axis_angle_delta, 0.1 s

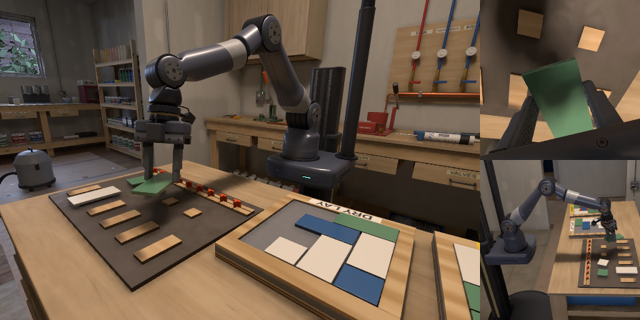R 686 -33 109, 18 10 -98, -48 87 0, 54. Base. Camera 968 419 290, -75 -61 -27, -63 77 2

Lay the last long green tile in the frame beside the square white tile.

position: -2.4 6.1 0.0; rotation: 0.01 0.00 1.00 16.4; gripper: 4.4
base: 0.0 0.0 0.0
